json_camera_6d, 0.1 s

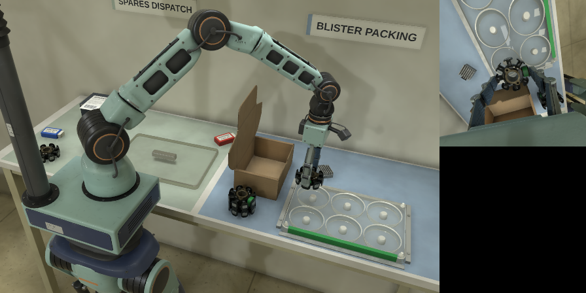R 275 76 1260, -2 83 55, -43 49 -76, 86. Base. Camera 897, 1 -83 -56
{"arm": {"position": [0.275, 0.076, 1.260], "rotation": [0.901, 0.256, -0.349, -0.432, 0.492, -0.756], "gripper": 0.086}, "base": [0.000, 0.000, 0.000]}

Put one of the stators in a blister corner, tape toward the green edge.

{"arm": {"position": [0.296, 0.092, 1.277], "rotation": [0.928, 0.218, -0.303, -0.373, 0.512, -0.773], "gripper": 0.076}, "base": [0.000, 0.000, 0.000]}
